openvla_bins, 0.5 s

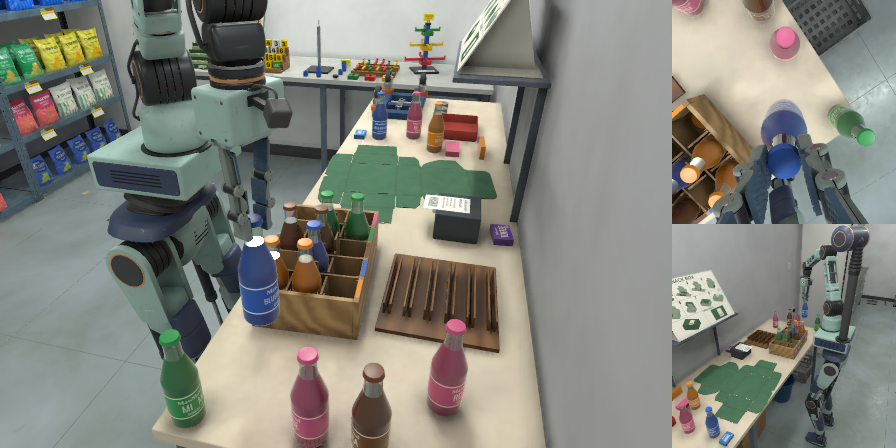R -113 -7 640, 0 86 51, -57 42 -71, 26. Base. Camera 655, 0 -86 -52

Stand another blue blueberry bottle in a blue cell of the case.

175 64 178 128 128 128 25 128 128 128
